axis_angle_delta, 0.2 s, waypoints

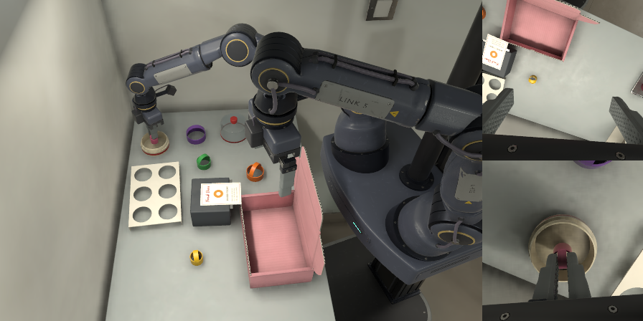R 590 -507 62, 0 0 -100, -26 97 0, 10. L 436 64 476, 0 0 -100, 0 100 0, 110. Base. Camera 657 521 1085, -22 -61 -76, -94 35 -1

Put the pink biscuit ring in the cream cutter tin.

right position: 0.1 0.0 -1.5; rotation: -0.48 -0.87 0.07 0.1; gripper: 0.0
left position: 0.0 0.0 0.0; rotation: -0.73 -0.68 -0.03 0.1
base: 0.0 0.0 0.0
